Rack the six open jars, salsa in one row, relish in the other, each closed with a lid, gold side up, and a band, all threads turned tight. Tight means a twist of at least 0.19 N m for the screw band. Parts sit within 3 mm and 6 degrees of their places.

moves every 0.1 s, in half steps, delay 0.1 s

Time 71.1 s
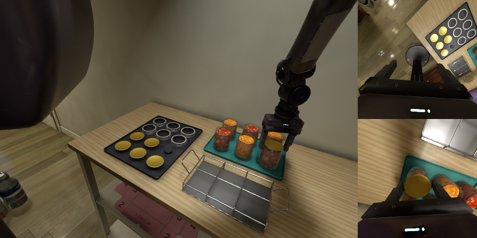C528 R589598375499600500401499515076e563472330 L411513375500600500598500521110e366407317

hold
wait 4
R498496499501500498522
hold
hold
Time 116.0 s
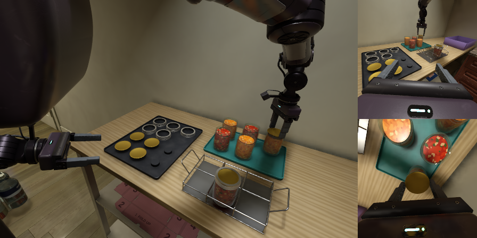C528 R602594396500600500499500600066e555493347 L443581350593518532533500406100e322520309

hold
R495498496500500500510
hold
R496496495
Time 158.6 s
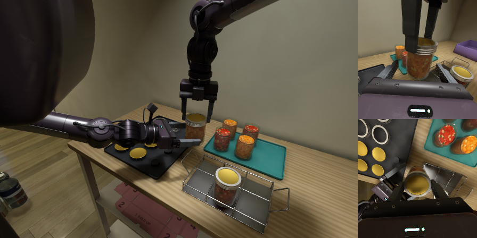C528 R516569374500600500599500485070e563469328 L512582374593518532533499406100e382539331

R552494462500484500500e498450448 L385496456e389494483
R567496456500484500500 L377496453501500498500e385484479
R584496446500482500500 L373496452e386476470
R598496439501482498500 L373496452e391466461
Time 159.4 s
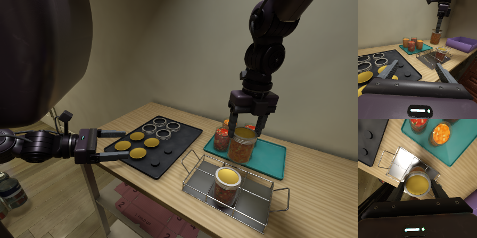C528 R551570352499600500599501511070e557444304 L458581355593518533533500406100e333529317

R559530462500484497500 L427498474e454464467
R545540471498488499500 L453498482e473476479
R527552481 L477500490
R515560487500496500500
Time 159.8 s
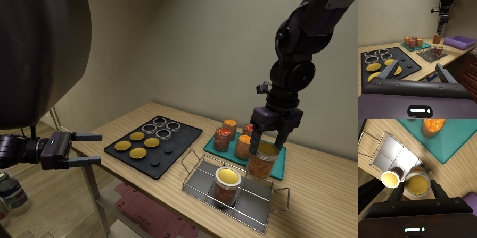C528 R563578344500600500598500522070e557444305 L443581350593518532533500406100e322521310

R506558492
R499550494
R495540496
R495530496
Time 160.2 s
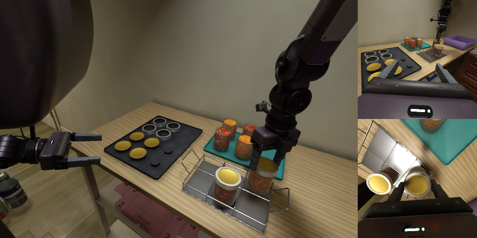C528 R564592343500600500597500523070e561452311 L443581350593518532533500406100e322520309

R498518499
R500508497
R498502499
hold
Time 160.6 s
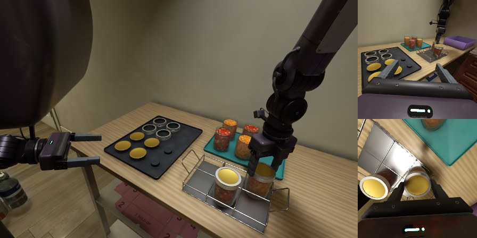C528 R564596343500600500597500523070e562457315 L443581350593518532533500406100e322520309

hold
hold
hold
R500498497 L498500499
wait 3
R500498497500500500518
hold
hold
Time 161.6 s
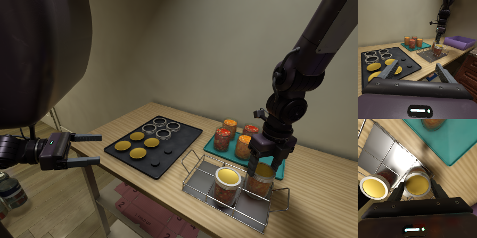C528 R564596343500600500597500523070e562457315 L443581350593518532533500406100e322520309

hold
hold
hold
R498490499
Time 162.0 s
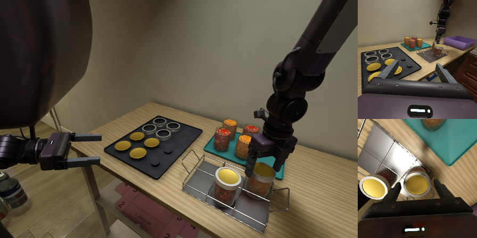C528 R565596343500600500597500523088e562457315 L443581350593518532533500406100e322520309

R498472499
R490448503500498500500
R478426508500494500500
R453426525500482500500
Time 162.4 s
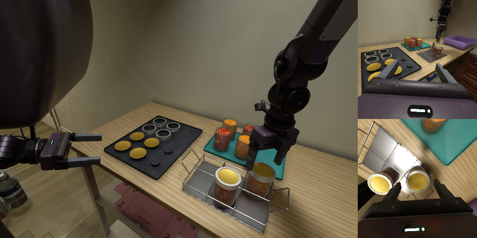C528 R563588344500600500597500524088e561452312 L443581351593518532533500406100e322520309

R422446546500468500500
R404476559500458500500
R396506566500454500500
R396522566500452500500
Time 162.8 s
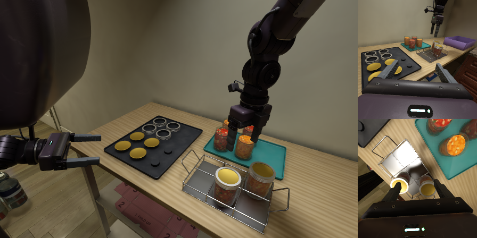C528 R546579355500600500587500549088e559448311 L443581350593518532533500406100e322520309

R394528565500452500500
R394528562500454500500
R394526562500454500500
R393526564502454501500
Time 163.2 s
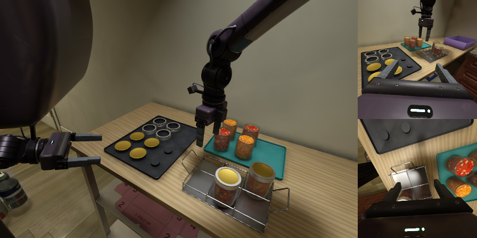C528 R523586371500600500564500577088e563467326 L443581351593518532533500406100e322520309

R393528564502454501500
R393528564501452498500e451604589
R393526566501452498500
R393526566500454500500
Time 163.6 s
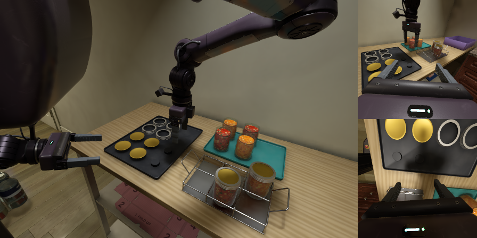C528 R500592386500600500532500595088e557491344 L443581350593518532533500406100e322520309

R394528562500454500500
R400528557502454501500
R415526548502454501500
R442528533501460498500
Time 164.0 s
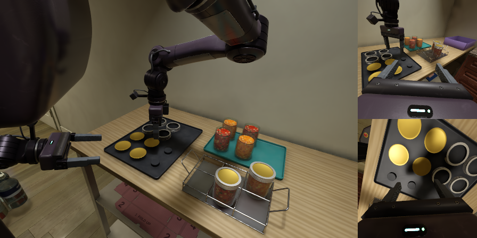C528 R478599400499600500497500600088e540506362 L443581351593518532533500406100e322520309

R472532514501472498500
R494526501502484501500
hold
hold
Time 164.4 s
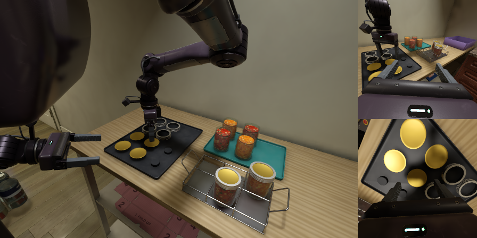C528 R472605404500600500478500597088e531511367 L443581350593518532533500406100e322520309

R498498499500500500500
hold
hold
R500520497
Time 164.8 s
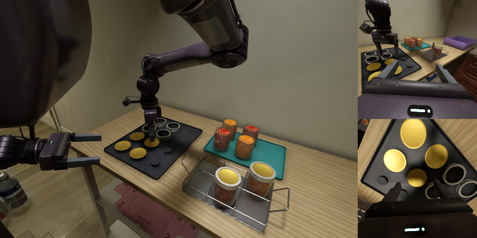C528 R472605404500600500478500597088e531511367 L443581350593518532533500406100e322520309

R502540497
R504546495
R501538498
R498522499
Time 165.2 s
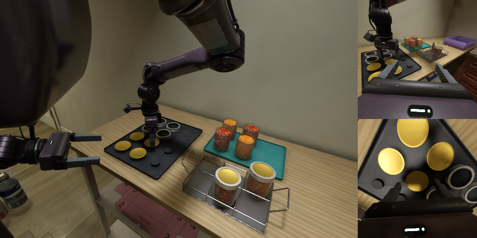C528 R472613404500600500478500597088e529513366 L443581350593518532533500406100e322520309

hold
hold
hold
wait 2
R502500497
